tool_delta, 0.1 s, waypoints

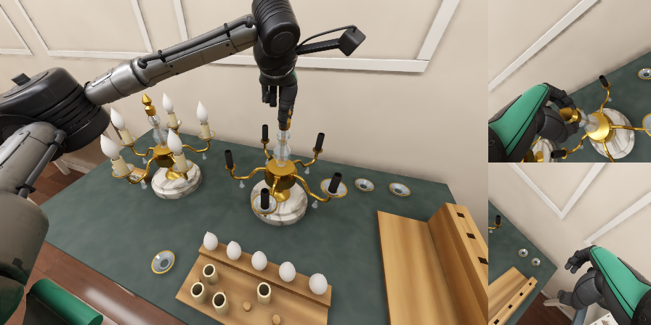R 487 54 221, 1 100 1, 19 -1 98, 41, tips 15 19 124, 23 75 125, 6 75 125, -10 40 66, -22 39 60. L 79 220 410, 0 100 0, -24 0 -97, 18, tips 15 -31 124, 24 -65 125, 6 -63 124, -10 -40 61, -21 -40 56. Base. Head 23 32. Camera 520, -4 64 77, 100 6 0

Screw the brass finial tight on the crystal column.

R500500500500500500501t500500500i500500500r500500500l500500500 L501500500500500523485t502475490i498514496m500511496r500500497l500500498 B500500500 E498500
